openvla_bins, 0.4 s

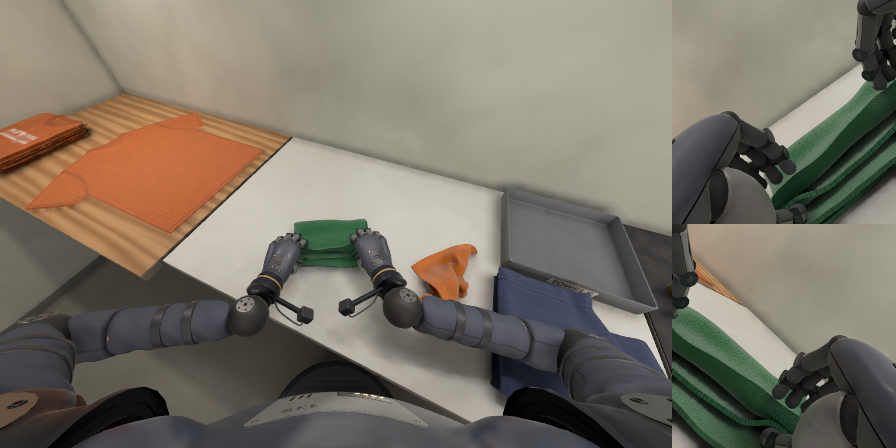R 56 68 615, -17 5 99, -21 -98 1, 26, tips 15 26 124, 21 67 125, 4 67 125, -13 68 122, -28 70 109. L -94 80 610, 17 4 99, -21 98 0, 26, tips 15 -26 124, 21 -68 125, 4 -67 126, -13 -67 121, -28 -70 109. Base. Head 0 52. Camera 567, 0 -62 -78

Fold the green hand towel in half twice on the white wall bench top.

128 141 110 128 128 128 69 128 128 128 128 128 128 128 128 128 128 128 128 128 128 128 128 141 111 128 128 128 71 128 128 128 128 128 128 128 128 128 128 128 128 128 128 128 128 128 128 128 128
